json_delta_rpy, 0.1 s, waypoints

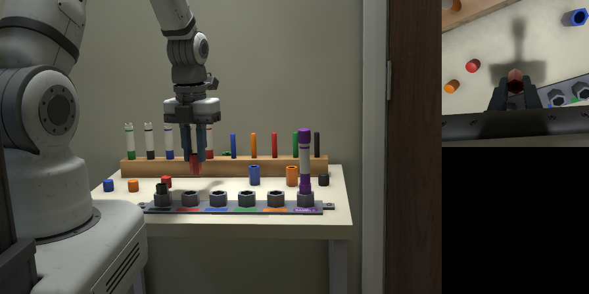R 489 -128 81, 0 0 -100, -26 -97 0, 21. Base. Camera -590 -374 353, 96 17 -23, 16 -99 -5

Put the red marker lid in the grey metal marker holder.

{"arm": {"position": {"x": -84.0, "y": -6.4, "z": 10.4}, "rotation": {"roll": 0.2, "pitch": 0.4, "yaw": 11.9}, "grip": 0.16}}
